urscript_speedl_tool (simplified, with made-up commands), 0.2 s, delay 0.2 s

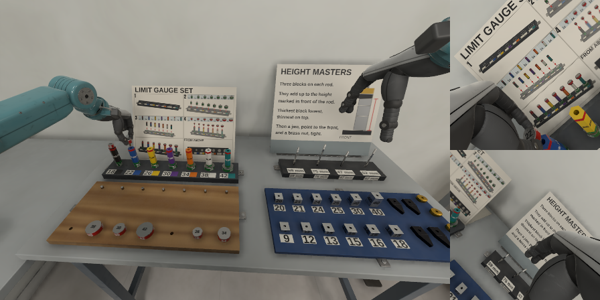R 273 159 319, 0 100 0, -5 0 100, 96, tips 15 -12 123, 21 106 124, 4 106 125. L -337 335 526, 0 100 0, -5 0 -100, 9, tips 16 -29 124, 16 -60 125, 7 -45 63. Base. Camera 462, 0 59 81, 100 0 0

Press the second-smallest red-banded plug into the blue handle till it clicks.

right: speedl(in_tool([0.000, 0.000, 0.000, 0.00, 0.00, 0.00]), a=5)
right: rq_move(0)
right: set_thumb([0.000, 0.000, 0.000])
right: set_index([0.000, 0.000, 0.000])
right: set_middle([0.000, 0.000, 0.000])
left: speedl(in_tool([-0.001, -0.002, 0.026, 0.00, 0.00, 0.00]), a=5)
left: rq_move(255)
left: set_thumb([0.000, 0.000, 0.000])
left: set_index([0.000, 0.000, 0.000])
left: set_middle([0.000, 0.000, 0.000])
set_base([0.000, 0.000, 0.00])
